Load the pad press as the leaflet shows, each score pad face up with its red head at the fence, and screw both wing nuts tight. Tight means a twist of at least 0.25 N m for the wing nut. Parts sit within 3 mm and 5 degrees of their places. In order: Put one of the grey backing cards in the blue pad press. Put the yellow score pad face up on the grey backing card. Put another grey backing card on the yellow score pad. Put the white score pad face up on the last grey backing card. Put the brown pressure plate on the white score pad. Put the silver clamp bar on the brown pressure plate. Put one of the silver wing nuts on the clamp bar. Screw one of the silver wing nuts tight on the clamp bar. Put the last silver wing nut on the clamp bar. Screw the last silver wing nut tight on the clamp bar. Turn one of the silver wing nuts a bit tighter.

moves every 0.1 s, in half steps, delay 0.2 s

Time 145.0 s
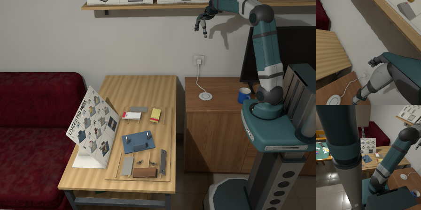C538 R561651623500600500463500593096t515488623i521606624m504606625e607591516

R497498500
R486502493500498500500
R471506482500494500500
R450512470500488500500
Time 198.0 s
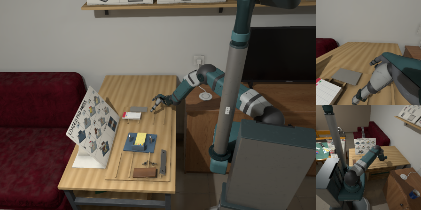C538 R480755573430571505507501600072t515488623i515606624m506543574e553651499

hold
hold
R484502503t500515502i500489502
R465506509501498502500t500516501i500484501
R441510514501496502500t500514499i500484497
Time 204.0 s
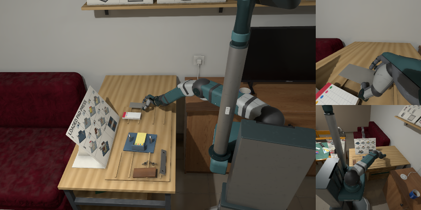C538 R462759578428569502502500600030t516516611i515578611m506544563e548670497

hold
R502496493500498497500
R503490479502494493500
R502478456504486486500
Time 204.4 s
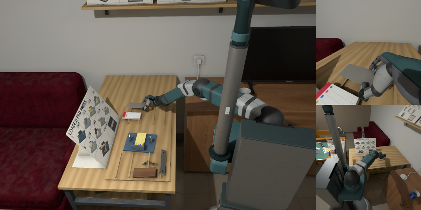C538 R462759577428570502502500600030t516516611i515578611m506544563e548669497

R503468431507478478500
R504458414509472471500
R504454404509468468500
R503454397509466468500
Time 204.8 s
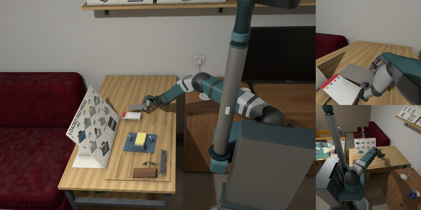C538 R463755569435576498493497600030t516516611i515578611m506544563e547658495

R501456395509464468500
R501454395509462468500
R501454395509460471500
R502454392509458471500
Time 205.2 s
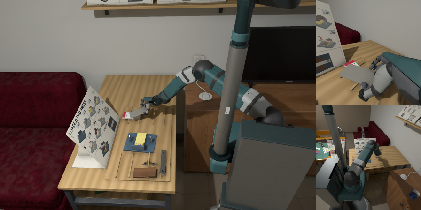C538 R466746548456589491467493594030t516516611i515578611m506544563e546637487

R502456392509456471500
R501456395510458472500
R503458400510458475500
R500466415507464478500
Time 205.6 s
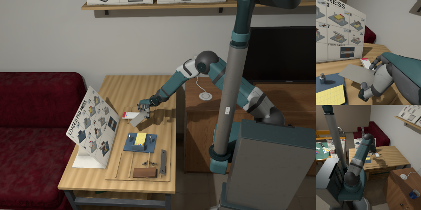C538 R468736523481598489436497577030t516516611i515578611m506544563e547619474

R500476439505474485500
R498488464502486490500
R497494484
R498498494499498498500
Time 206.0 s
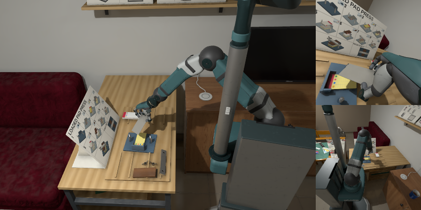C538 R469730509496600492421502561030t516516611i515578611m506544563e549613468

hold
hold
hold
hold
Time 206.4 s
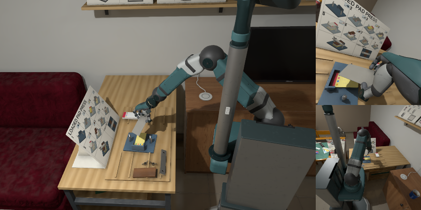C538 R469729507498600492419503559030t516516611i515578611m506544563e549613467

B506500504
B515500510
R503500503 B526500517
B537501524
R500500500 B546501530
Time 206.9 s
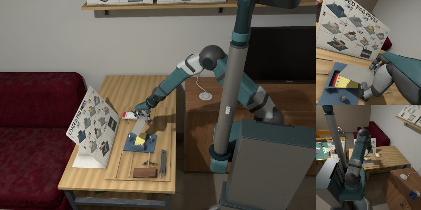C538 R468729507498600492418503558030t516516611i515578611m506544563e549613469

B554502534
B560502538
B564502541
B566503542
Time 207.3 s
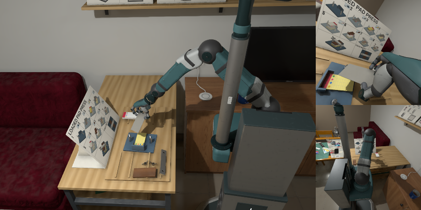C538 R466729514499600492414503551030t516516611i515578611m506544563e549613482

B568503544
B566503542
Rt500507498m500501499 B563502540
B557502536
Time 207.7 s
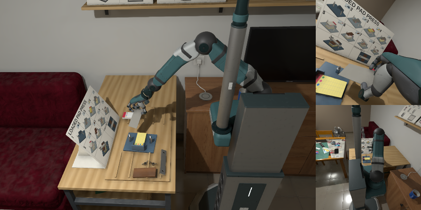C538 R460729524500600491408503539030t516516611i515578611m506544563e547613503

B551502532
B543501527
B533501520
B522501514
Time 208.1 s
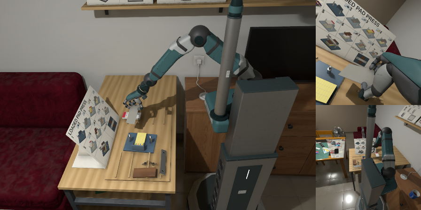C538 R454729533501600491404503527031t516516610i515578611m506545562e542613524

R502498499 B511500507
hold
hold
hold
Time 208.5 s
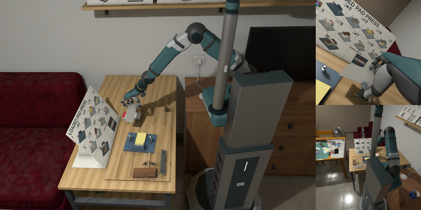C538 R452729536501600491403503524031t516516610i515578611m506545562e541613529

hold
R502498499 B500500500
R505490490500498500500
R511480480500496500500
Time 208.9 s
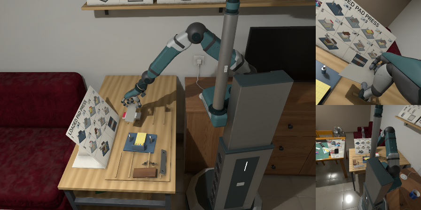C538 R452729536501600492403503524031t516516610i515578611m506545562e541612529

R523474459500494500500
R531474438498490501500
R536488426500488503500
R539510423498486501500
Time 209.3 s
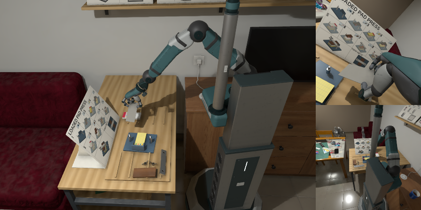C538 R454725531501600492402503522031t516516610i515578611m506545562e544609526

R533540434500488500500
R525564449500490500500
R517580464500494500500
R512584474500496500500
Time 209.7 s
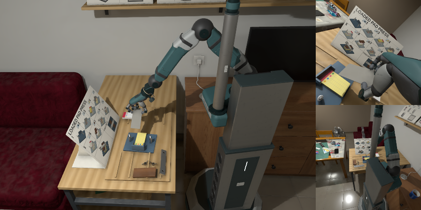C538 R463729515501600492401502511031t516516610i515578611m506545562e544608520

R508566482
R505542488498498501500
R503518495
R502504499
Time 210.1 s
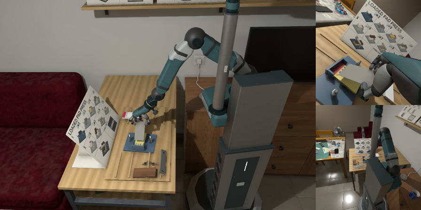C538 R465745511501600491400502508031t516516610i515578611m506545562e537616518

R500500500500500500500
hold
hold
R504502502497504500500
R505506503493510501500
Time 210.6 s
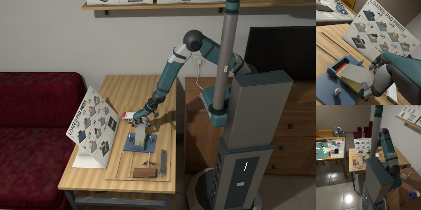C538 R465746510501600491400501508031t516516610i515578611m506545562e537617517

R505510506491512502500
R507510505491514502500
R503508497493510501500
R501504492
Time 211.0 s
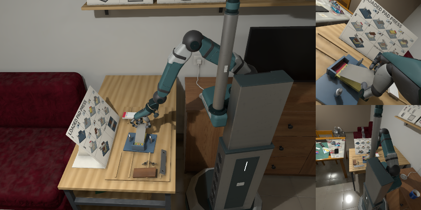C538 R466748511499599486401501517031t516516610i515578611m506545562e536618518

R501500492
R502500496500500500500
R504500499
R504498499
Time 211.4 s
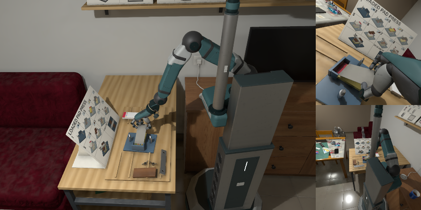C538 R466749509498599484402501518031t516516610i515578611m506545562e536618518

R500498494500498500500
R495498488503494500500
R493498482504490499500
R491498481504490499500
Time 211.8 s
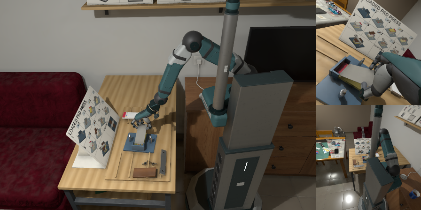C538 R466748508498599485401501516031t516516610i515578611m506545562e536618517

R493502482504492499500
R494508487503494500500
R497516497503496500500
R502524509
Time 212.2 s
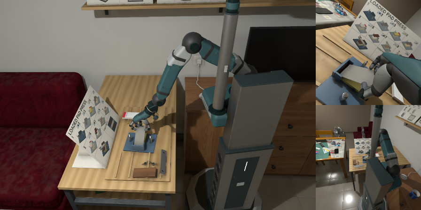C538 R465749505500599487401501511031t516516610i515578611m506545562e535619516

R503528513
R502528511502500499500
R502528511
R501528510501500502500
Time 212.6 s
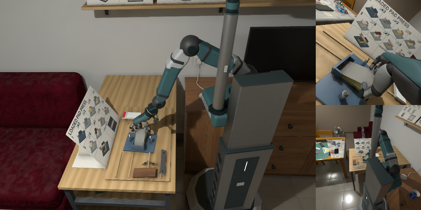C538 R465755507501599489400502510030t516516610i515578611m506545562e532623516

R501530507501500502500
R501530504
R501522502
R500512500
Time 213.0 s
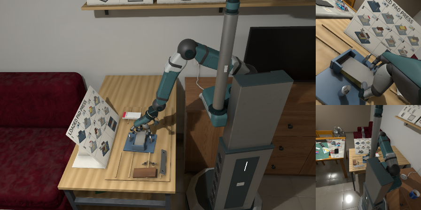C538 R465760509500599490400501509030t516516610i515578611m506545562e530627517

R502506499
hold
R500500500
hold
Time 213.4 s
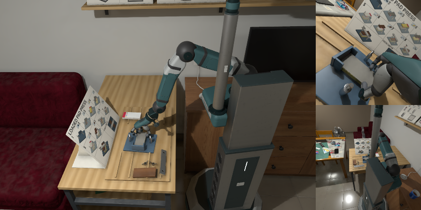C538 R465763509500599490400501509030t516517610i515578611m506545562e529630516

Rt499504499i501495499
R500498500t500501500i500499500m500500501
R500496500t500493503i499508505m500499505
R501494502t500492503i499508504m500498507
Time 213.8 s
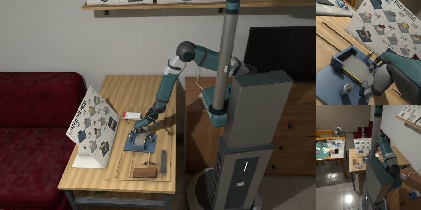C538 R465763509500599490400501509024t515520609i516573610m506545562e529630516

R501494502t500493503i500506503m500498507
R500492500i500503501m500500505
R500488503m500500504
R501478513500502500500i500501500m500500503
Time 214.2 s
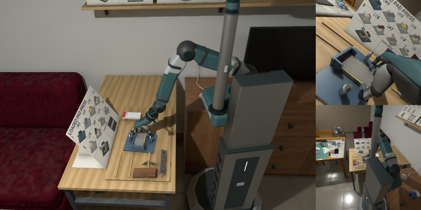C538 R465762509500599490400501510036t515512613i515582614m506543570e529629517

R500470527500506500500
R495470552497514503500m500500502
R491476574492526507500
R481484594486538512500
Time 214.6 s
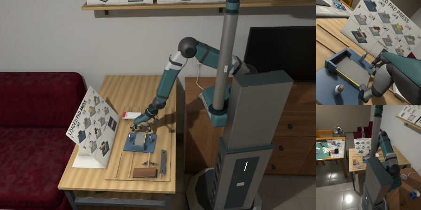C538 R465757513499599489401501513037t515511613i515583614m506543573e531626518

R476492603482544513500
R474496607479546516500
R474496610479546518500
R475498612479546518500
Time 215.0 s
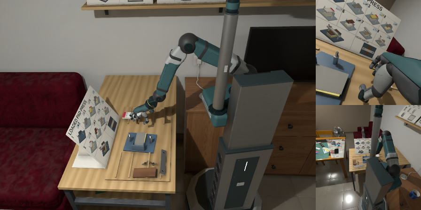C538 R459754535484596479411495545037t515511613i515583614m506543574e532626531

R475498612479544518500
R474498610480542520500
R476500609482540521500
R474498610480540523500
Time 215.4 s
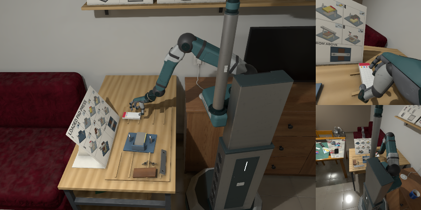C538 R453753555466590473428494569037t515511613i515583614m506543574e532629539

R476498609480538523500
R479498603482536521500
R479500595483532520500
R484500573488524516500
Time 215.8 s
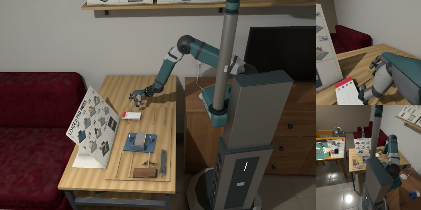C538 R445752580442577473455498589037t515511613i515583614m506543574e532639552

R491500548492514512500
R497498524498506507500
hold
R503500503
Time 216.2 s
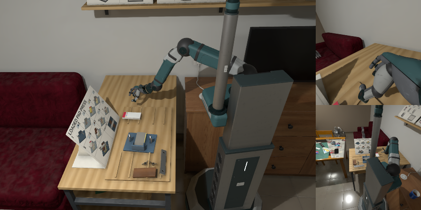C538 R442752590433570475466501594037t515511613i515583614m506543574e532643556

R501500502500500500500
R501500502
Rt500498503i499503504
Rt502491508i499510509
Rt501484510i499518509
Rt498481507i501517505
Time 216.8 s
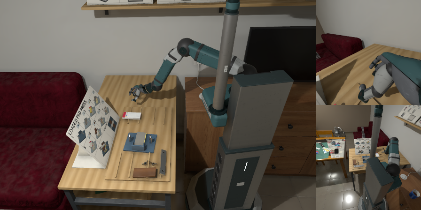C538 R442752591432570476466500594039t515510615i515585617m506543574e532643556

Rt499486503i501509502
Ri501504500
Rt500497499
hold
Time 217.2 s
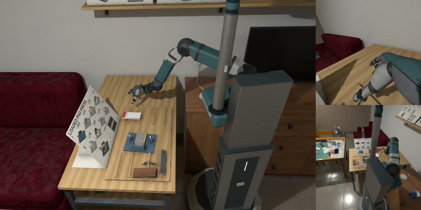C538 R442752591432570476466500594068t515491624i515604624m506543574e532643556

hold
B495500497
B486500492
B476500486
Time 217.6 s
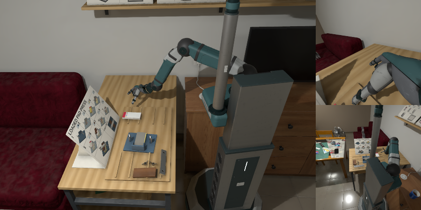C538 R442752591432570476466500594071t515488623i515605624m506543574e532643556

B466501481
B458501476
R503500500 B450501473
B444502469
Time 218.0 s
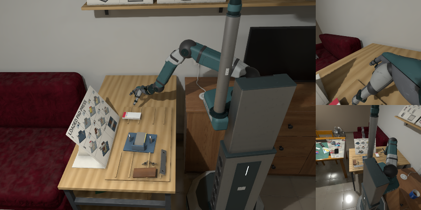C538 R446752588432570478470500595072t515488623i515605624m506543574e535643550

B438502464
R501498502 B434502464
B432502463
B432503461
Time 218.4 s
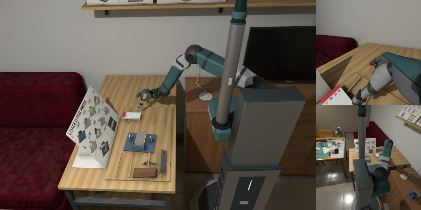C538 R459752578430570486480500598072t515488623i515605624m506543574e543643527

B433503461
B434502464
B438502467
B443502468
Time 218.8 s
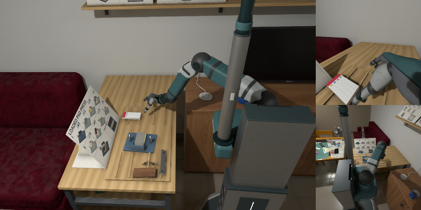C538 R469752567428570493491500600072t515488623i515605624m506543574e548643511

B450502472
B457501477
B465501482
R499500498 B475501486
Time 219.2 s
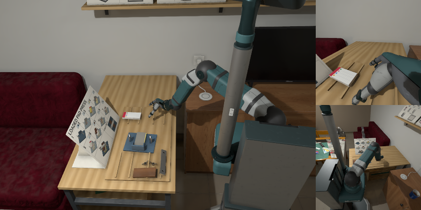C538 R479752554428570501502500600072t515488623i515605624m506543574e551643488

B485501491
R500502503
hold
hold
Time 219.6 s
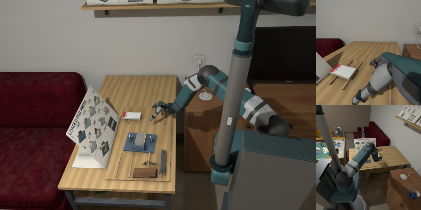C538 R481752549428570503505500600072t515488623i515605624m506543574e551643482

hold
hold
hold
B500500500
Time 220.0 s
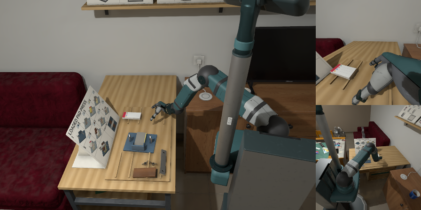C538 R481752549428570503505500600072t515488623i515605624m506543574e551643483

hold
hold
hold
R490500504t500507502i500498501
R475502508500498500500t500512503i500494502m500500498
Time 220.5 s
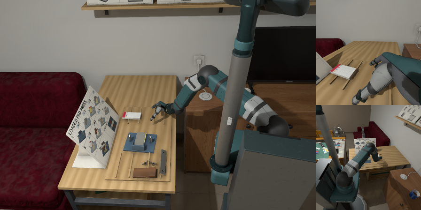C538 R481752549428570503505500600072t515488623i515605624m506543574e551643483

R452504515500496503500t500508501i500496501m500501500
R435504523501496504500t500505500i500491501m500500501
R422506526501496504500t500502499i500491500m500500501
R414506530501496504500t500503500i500494499
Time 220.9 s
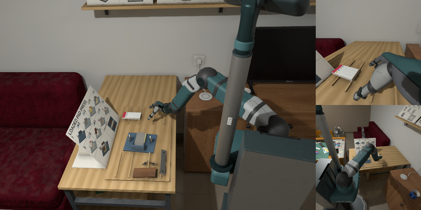C538 R475752551428569502503500600060t515497625i515601625m506544573e549647482

R419506529500496503500t500505500
R427504526500496503500t500506500i500504499m500500499
R446502520t500511500i500497501m500500497
R468502512503498503500t500501500i500497500m500500499
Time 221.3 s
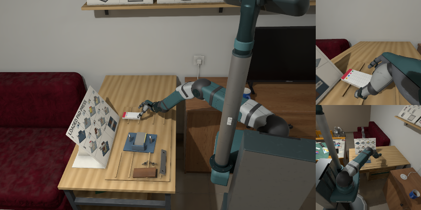C538 R457754556426567500500501600052t515500624i515590626m506544575e545662481

R486500505t500504500i500491500m500500499
Rt500496500i500501499m500500502
hold
R501500502
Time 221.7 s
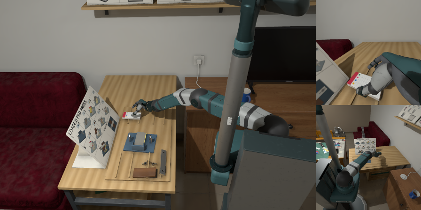C538 R449754559425566499498500600043t515507625i515586626m506544573e543673480

Rt500498500
R500502500
R500510500
R502520499
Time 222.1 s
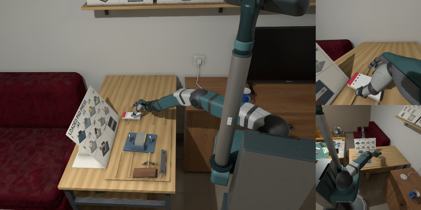C538 R449754559425566499498500600048t515504625i515590625m506544574e543673480

R503530500
R501534502
R500530500
R502522499
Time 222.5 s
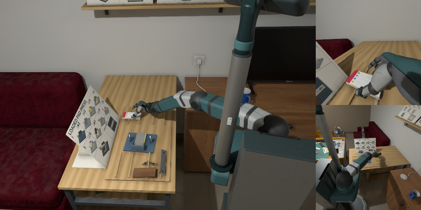C538 R449758559425566499498500600049t515503625i515590625m506544574e544677480

R502514499
R501508502
R501506502
hold
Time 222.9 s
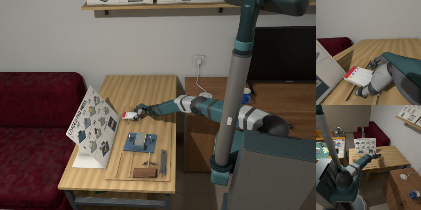C538 R449763559425566499498500600049t515503625i515590625m506544574e544684479

hold
Rt500505500i500493500
Rt500511500i500487500
Rt500511500i500487500
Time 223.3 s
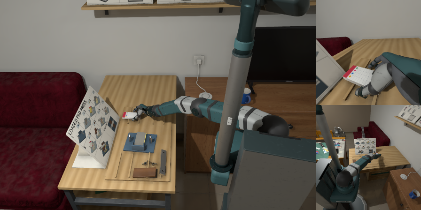C538 R449764559425566499498499600049t515503625i515590625m506544574e545685479

Rt500510500i500488500
Rt500498500i500499500
Rt500504500i500495500m500500499
Rt500510499i501490499m500500497
Rt501515498i502486498
